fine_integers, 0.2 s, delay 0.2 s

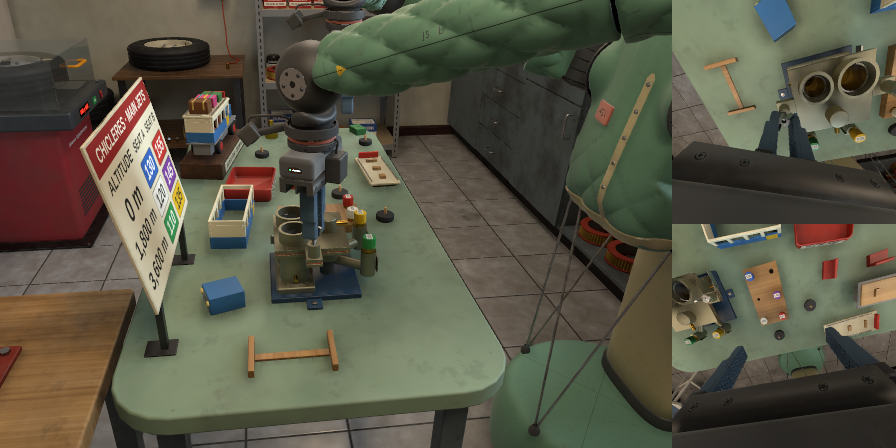R 727 33 238, 0 0 -100, 0 -100 0, 110. L 805 340 136, -1 0 -100, -44 -90 0, 15. Base. Camera 854 1017 496, -10 -88 -46, -99 11 1
72733,3333,23819,31394,-2,-34,11000,80550,33959,13581,-30599,7098,92,1465,0,0,0

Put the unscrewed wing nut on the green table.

72722,3278,23815,31411,-2,-28,11000,80510,33912,13775,-30591,7043,86,0,-5,-6,-3
